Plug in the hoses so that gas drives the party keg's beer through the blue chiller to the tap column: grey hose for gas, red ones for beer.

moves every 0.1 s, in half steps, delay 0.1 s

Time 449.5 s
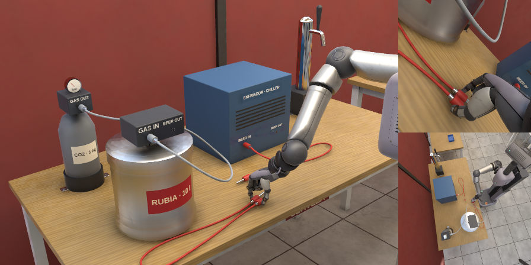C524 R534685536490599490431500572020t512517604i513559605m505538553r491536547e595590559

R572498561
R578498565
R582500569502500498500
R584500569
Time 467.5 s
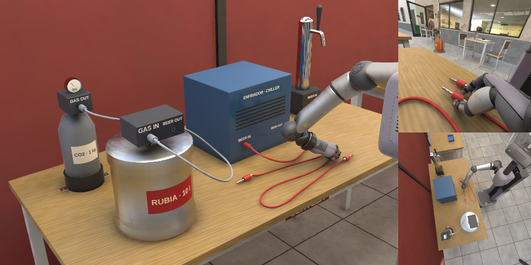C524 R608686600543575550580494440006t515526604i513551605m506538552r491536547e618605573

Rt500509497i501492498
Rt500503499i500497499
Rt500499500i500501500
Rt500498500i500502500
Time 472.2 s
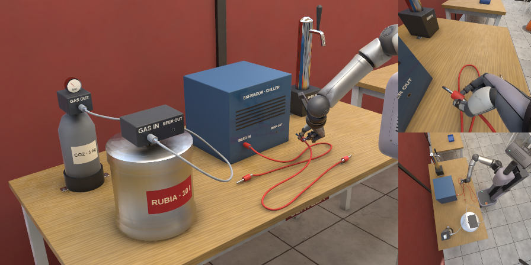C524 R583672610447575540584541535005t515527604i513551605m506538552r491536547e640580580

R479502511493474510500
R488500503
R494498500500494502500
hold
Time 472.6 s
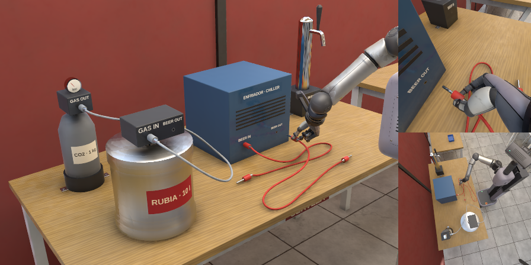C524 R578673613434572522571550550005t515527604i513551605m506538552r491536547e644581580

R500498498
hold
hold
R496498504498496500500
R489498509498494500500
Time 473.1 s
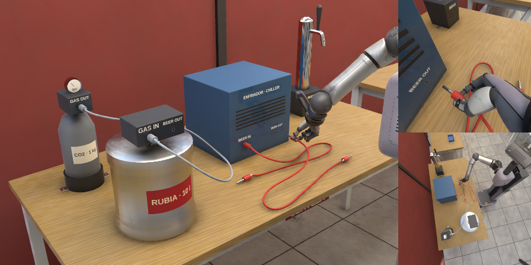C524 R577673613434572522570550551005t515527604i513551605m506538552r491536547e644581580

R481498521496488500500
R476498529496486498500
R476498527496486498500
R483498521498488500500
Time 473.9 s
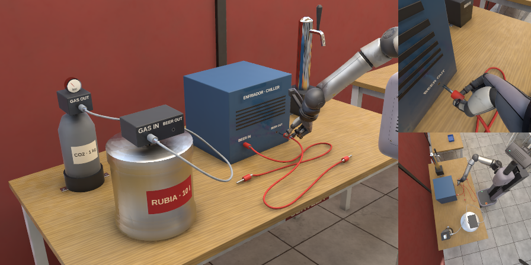C524 R572673619432572512565551557005t515528604i513551605m506538552r491536547e641582580

Rt501524490i505474487
hold
R496500500
R492502503
R490502507
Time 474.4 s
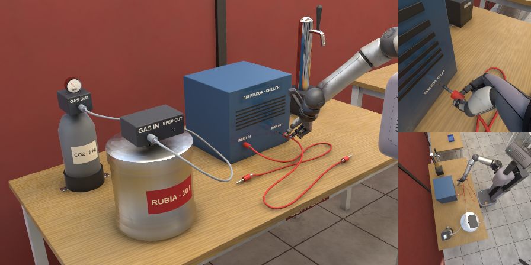C524 R572673619432572512565551557005t515527604i513551605m506538552r491536547e641582580

R489500509
R491498509
R491498509
hold
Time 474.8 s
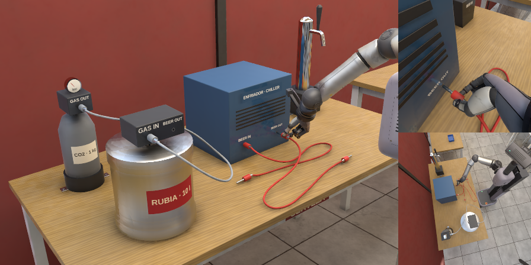C524 R570673620432572512564551557005t515527604i513551605m506538552r491536547e639583580

hold
hold
hold
R498496500
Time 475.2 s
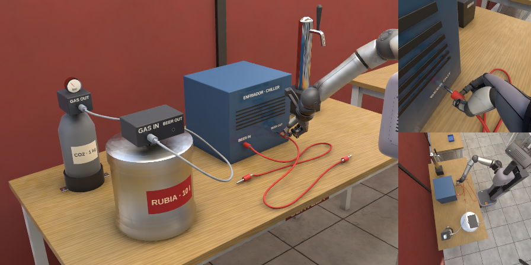C524 R570673621432572512565551557005t515527604i513551605m506538552r491536547e638583580

R496496506
R491494509
R487494511
R485494511
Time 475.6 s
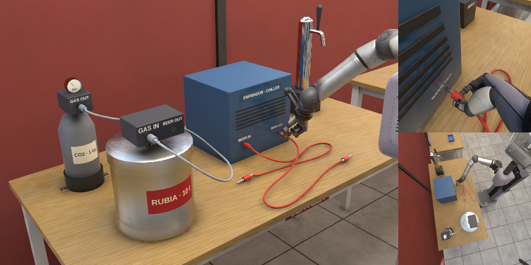C524 R569673622432572512565551557005t515527604i513551605m506538552r491536547e637583580

R485496509
R483498509
R485496511
R487492511
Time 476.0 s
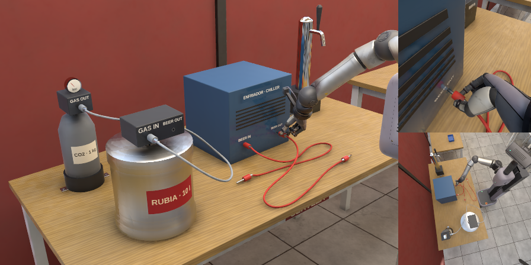C524 R568673624432573512565551557005t513527604i513551605m506538552r491536547e636584580

R489494509
hold
R490498505
hold
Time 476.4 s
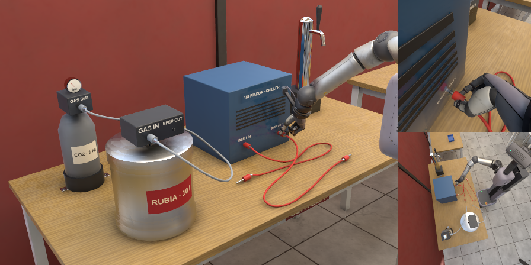C524 R568673625433573512565551556005t512527604i513551605m506538552r491536547e635584580

hold
R490496503
hold
Rt504519493i504480492
R494496500t501507498i501493498
R496496496t500499500i500501500
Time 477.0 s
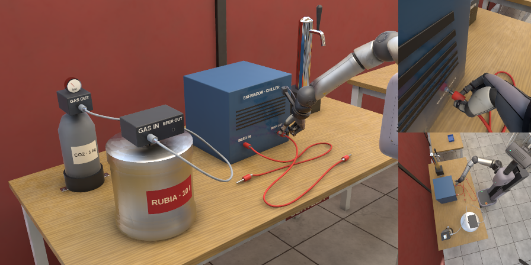C524 R568673625433573512565551556005t512527604i513551605m506538552r491536547e635584580

R498498496t500498500i500502500
R498498496500500500500t500496500i500502500
R503498490500504500500
R507498482502510498500
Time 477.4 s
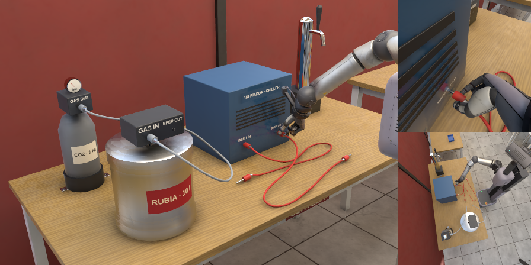C524 R567673625432572512565551557009t512525604i513555605m506538552r491536547e635584580

R512500477502514498500i500500499
R512500477502514498500
R509500483
Rt500499500
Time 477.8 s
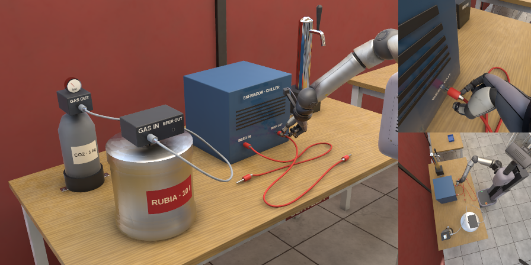C524 R569673621434573518569550552011t512523604i513556605m506538552r491536547e635583580

Rm500499504r500499504
Ri500501501m500498506r500498505
Rt500499501m500499506r500498506
Rt500502501i500498501m499500507r500499506
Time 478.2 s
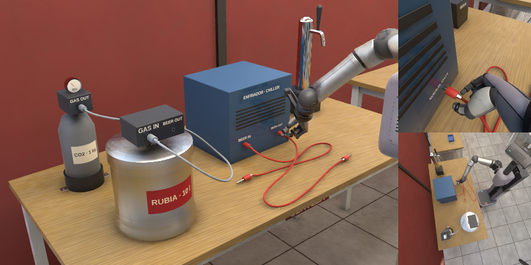C524 R570673621434573518570550552012t512522604i513557605m506536557r492534551e636583580

R500498500t500504501i500495500
R500500500t501505500i501494500r500500502
Rt501506500i501493500
Rt500506500i500494500
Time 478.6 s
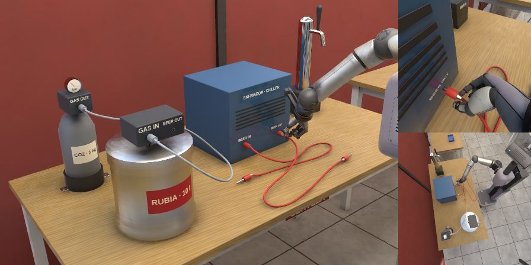C524 R570673621434573519570550551006t513526605i513552606m505536563r492534555e636583580

R498498498t500505500i500494500
Rt500505500i501493500
R494496502t500507498i501492497m500500499
R490494503t502518492i504480490m500500498r500500498
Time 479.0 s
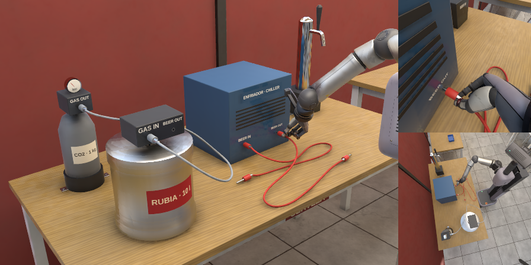C524 R570673621434573519570550551000t513530605i513548607m505536563r492534555e636583580

R486494505t504529485i506470482m501500497
R484492507t506537478i509462475r500500497
R483490511i509463476m500500497
R481490513r500500498
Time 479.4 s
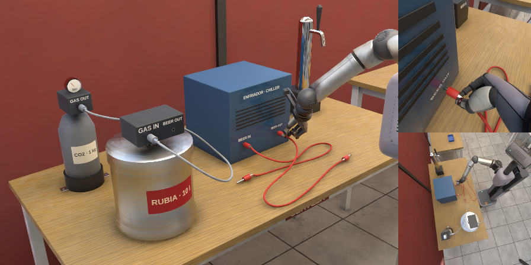C524 R569673621435574518570550551000t512534604i513548606m506536560r492534553e635583579

R479490515t506533480i509461475m500500497r500500498
R475490516502500502500r500500498
R475490520
R472492524500502500500m500500497r500500498
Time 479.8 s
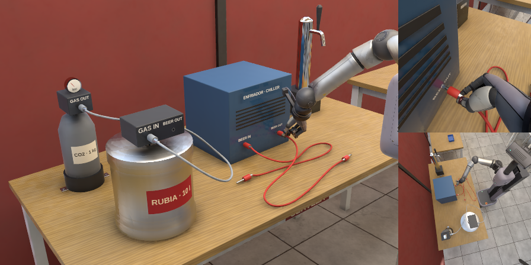C524 R569673622435574518571550550000t511536603i513550607m506537557r492534550e634583579

R474494524498502500500
R477494521498502498500
Rm500501498r500501498
hold
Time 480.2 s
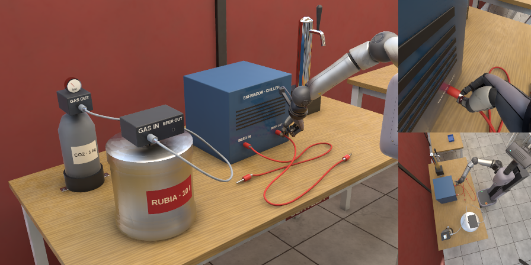C524 R567673623437576518573549548000t511537603i513551607m506537554r492534549e631585579

hold
hold
R490496507r500501500
R496496500t505522488i507467483m500500501r500501501
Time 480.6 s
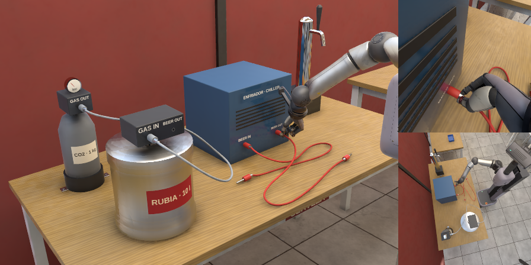C524 R567673623437576518573549548000t511537603i513551607m506538553r492535547e631585579

R498496498t503502498i503488495m500499504r500499504
Rt501486501i500505498m500499508r500497506
R500486496t501484501i500509498m500499505r500498506
R508474495t500483501i499510499r500500505
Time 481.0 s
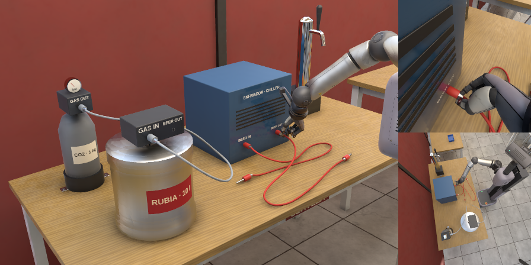C524 R567673623437575518572549548002t512530603i513553605m506537559r492533552e632584579

R527462488502504500500t500492501i499507500m500500502
R543454481502510498500t500498500i500502500
R554454467506520494500t500501500i500499500m500500503
R561460458509532491500i500498500
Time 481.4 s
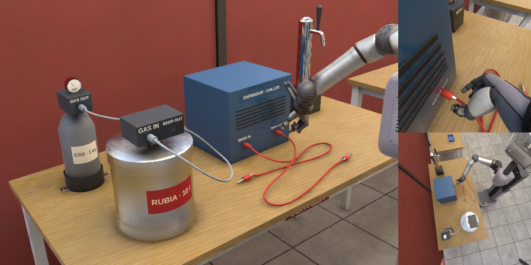C524 R572667621438575521574549546017t512519604i512561605m506536561r492534556e637579579

R562476446511544489500
R562490442513554485500
R560498438513558483500
R558502438511560479500
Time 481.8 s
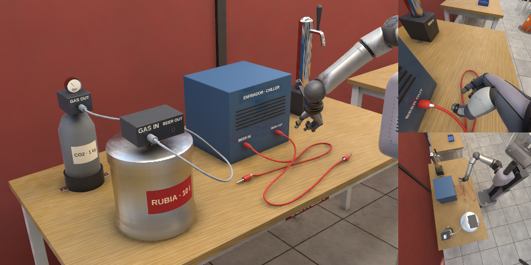C524 R582663614449577538585542531016t512520604i512560605m506536563r492534556e640573578

R556506439509560479500
R552512443507560478500
R545518449508560476500
R541522453506562476500
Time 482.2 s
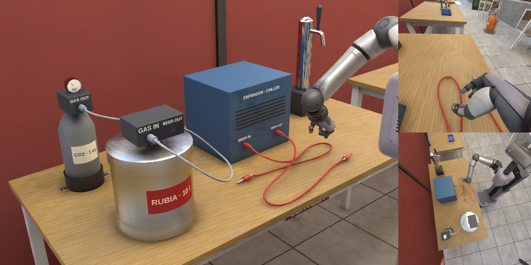C524 R595664604480579558596528496016t512520604i512560605m506536563r492534556e634573578

R537524456504562476500
R537526458500560476500
R536526462498560476500
R536526464495558478500
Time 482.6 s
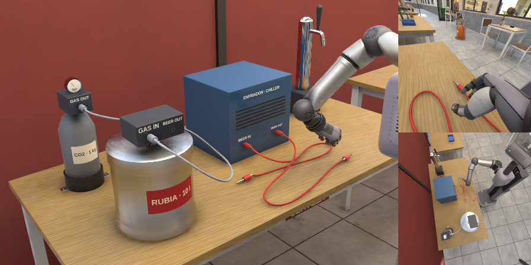C524 R603669596514578561591515461016t512520604i512560605m506536563r492534556e626580577

R532524466495554480500
R528520470495546484500
R521516477497534488500
R515510485497522492500
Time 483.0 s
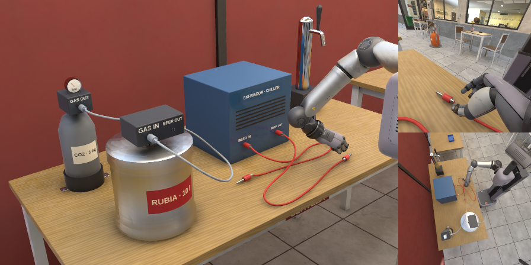C524 R609673591541576550575503434016t512520604i512560605m506536563r492534556e623588577

R508504493498512496500
hold
hold
hold
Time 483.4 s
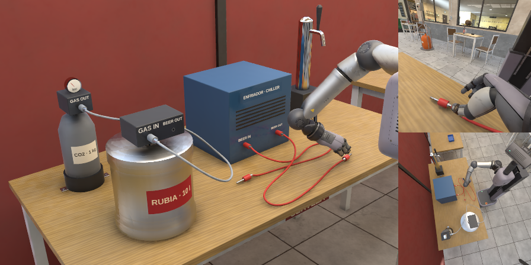C524 R611674589546576546570500428016t512520604i512560605m506536563r492534556e623590577

R504504502500498498500
R508510506500496498500
R517520515502494498500
R523528521502492498500
R527534524502490498500
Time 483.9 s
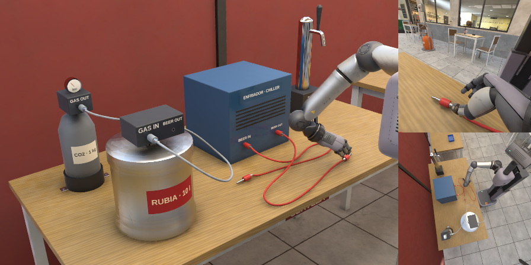C524 R612676591546575547571500430016t512520604i512560605m506536563r492534556e623591577

R527536524502490498500
R521532519502492498500
R515530513
R507522508
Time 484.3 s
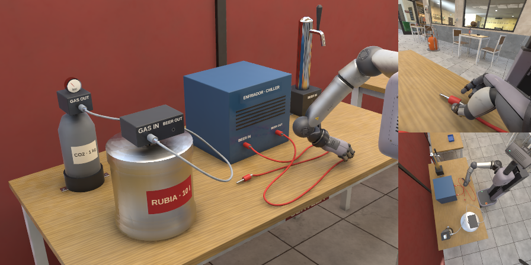C524 R617682595545574550575500434016t512520604i512560605m506536563r492534556e623595577

R504514502
R502506500
R500502498
hold
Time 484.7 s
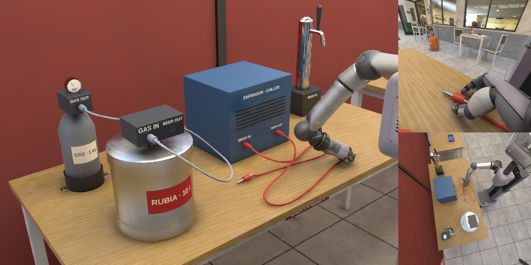C524 R618685597544574550575500434016t512520604i512560605m506536563r492534556e623598576

hold
hold
Rt500504500i500496500
hold
Ri500496500
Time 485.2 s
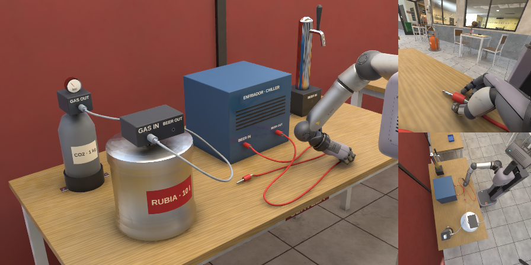C524 R618686597544574550575500434013t512521604i512558605m506536563r492534556e623598576

Rt500503500i500496500
Rt500503500i500496500
Rt500503500i500496500
Rt500503500i501496500
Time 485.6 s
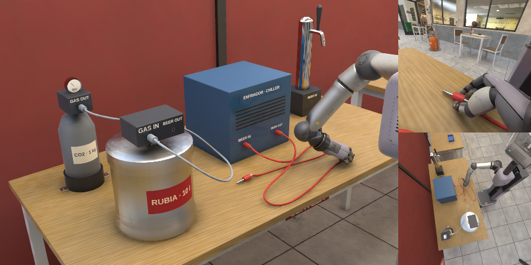C524 R618686597544574550575500434008t513525604i513554605m506536563r492534556e623598576

Rt501505499i501495499m500500499r500500499
Rt502515495i503485494m500500498r500500498
Rt502525490i504476489m500500497r500500497
Rt503526489i505476488
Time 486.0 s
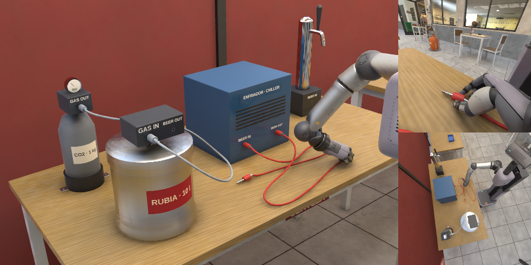C524 R618686597544574550575500434005t513526604i514551605m506536561r492534554e623598576

Rt503527488i504475488m500500497r500500498
Rr500500498
Rm500500497r500500498
Rr500500498
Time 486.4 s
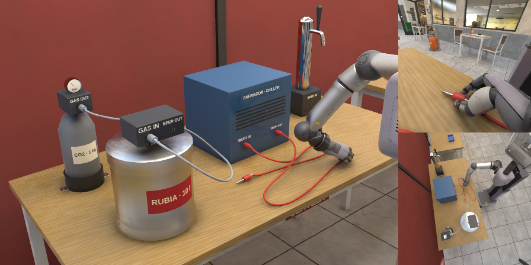C524 R618686597544574550575500434004t513527604i513551605m506537558r492534552e623598576

hold
Rm500500497r500500498
hold
R500494498
R500488498t504525489m500501498r500501498
R500478500502498500500
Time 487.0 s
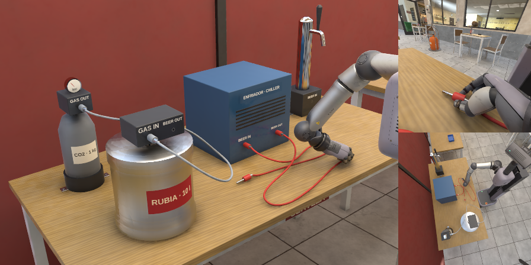C524 R618686597544574550575500434004t513527604i513551605m506537554r492534549e623598576

R502466504502494502500
R505458514504484506500
R510454525505474508500r500501499
R516454537509462513500
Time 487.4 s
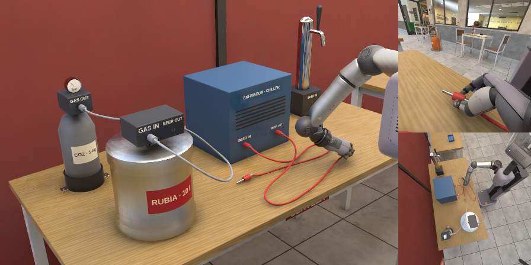C524 R618681598541574553578501437005t513527604i513551605m506538553r492535547e625593578

R521456547511452517500e557436510
R523462552509446519500e570442508
R521468549507448518500
R516474539505458516500
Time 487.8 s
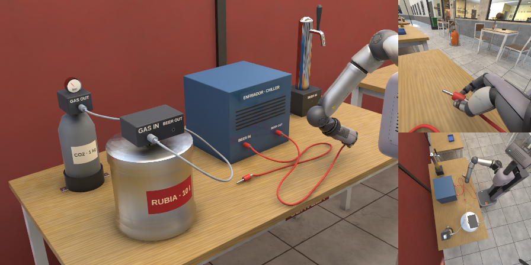C524 R621673606519574565591512460005t513527604i513551605m506538553r492536546e634582579

R510482527503470512500
R505488514502482506500
hold
hold
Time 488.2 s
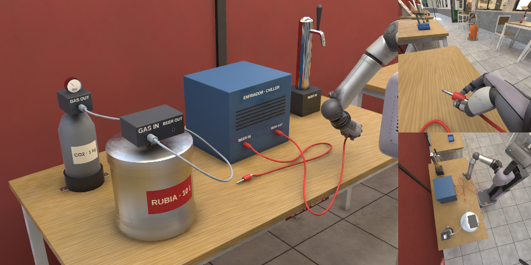C524 R622670612498573568596521481005t513527604i513551605m506538553r492536546e643576579

R500498500
hold
hold
B502497500
B509489500
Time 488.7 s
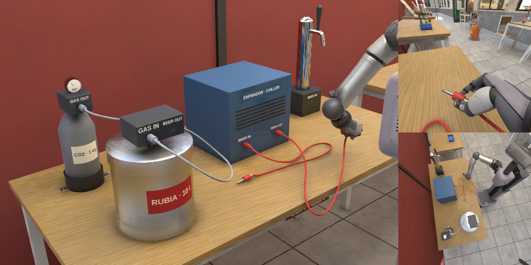C524 R623670613498573568596520482005t513527604i513551605m506538553r492536546e643576579

B519478499
R500502504500500502500 B528467498
B535460498
B538456498
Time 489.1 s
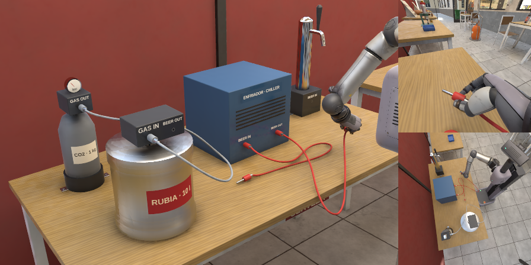C524 R626669626498573569596521481005t513527604i513551605m506538553r492536546e646576590

R500500502 B537456498
B533460498
B528468498
B519478499
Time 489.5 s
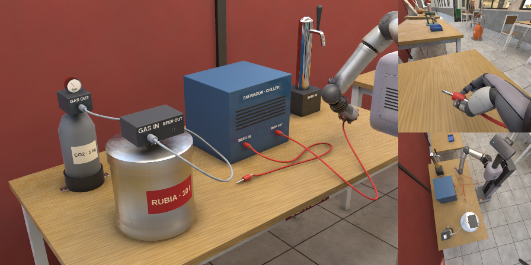C524 R632670651498573568596521481005t513527604i513551605m506538553r492536546e652576614

B509489500
hold
hold
hold
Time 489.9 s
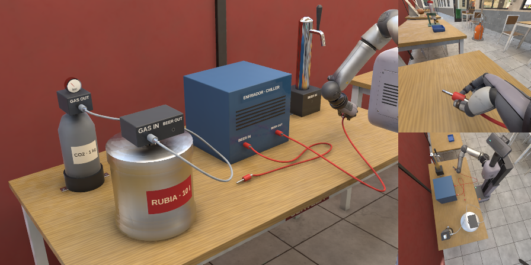C524 R633670655498573569596521481005t513527604i513551605m506538553r492536546e654576622

hold
hold
hold
hold
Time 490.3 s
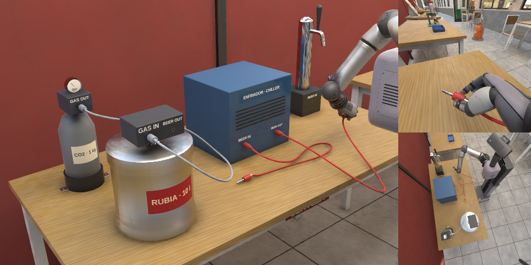C524 R633670656498573569596521481005t513527604i513551605m506538553r492536546e654576622

R500498504500496502500
R499500514500490504500
R498502530501478508500
R497502544501468510500
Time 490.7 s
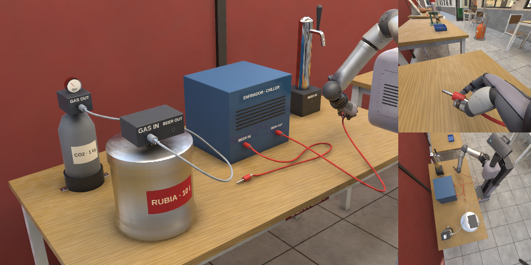C524 R633670657495573568596522483005t513527604i513551605m506538553r492536546e654576622

R496504560501458516500
R495506572499450518500
R495506580499444520500
R495506584497442520500
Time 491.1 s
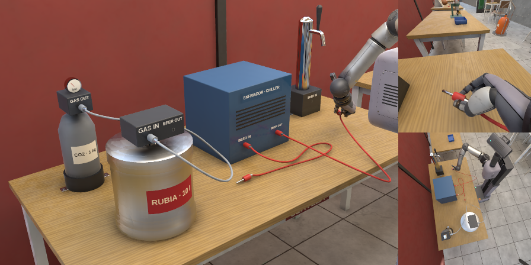C524 R631671668470571564594532509005t513527604i513551605m506538553r492536546e661575621

R495506584495442522500
R497506584493444520500
R495506574493448518500
R496504564493456514500
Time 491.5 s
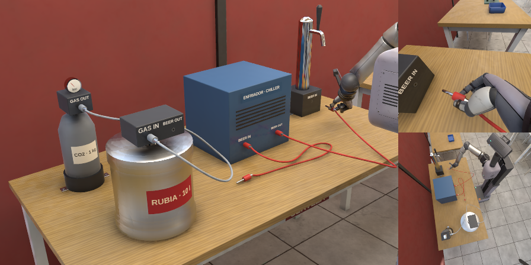C524 R630673683442568546581544538005t513527604i513551605m506538553r492536546e670577620

R495500548495466510500
R496498532497478508500
R497498516498488504500
hold
